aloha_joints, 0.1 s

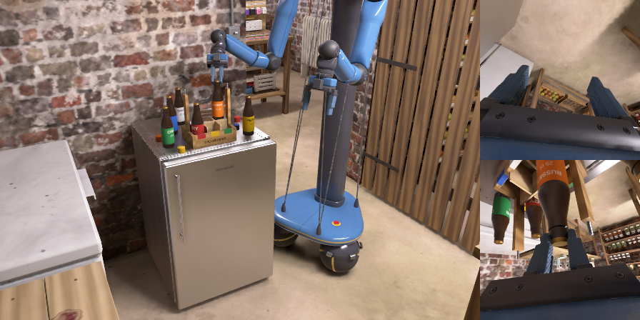R joints 29 9 115 36 -101 -50, 530 -315 1117, 53 37 -76, -57 82 0, 26. L joints 0 16 109 0 -109 0, 558 215 1094, 27 0 -96, 0 100 0, 94. Torso joints 831. Base. Camera 1939 913 1626, -71 -55 -44, -61 79 -1
[0.000, 0.280, 1.905, -0.001, -1.907, -0.004, 1.00, 0.502, 0.157, 2.003, 0.631, -1.757, -0.864, 0.28, 0.831, 0.000, 0.000, 0.000]

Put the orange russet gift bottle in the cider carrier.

[0.000, 0.279, 1.907, -0.001, -1.908, -0.004, 1.00, 0.504, 0.125, 1.955, 0.626, -1.694, -0.912, 0.00, 0.831, 0.000, 0.000, 0.000]
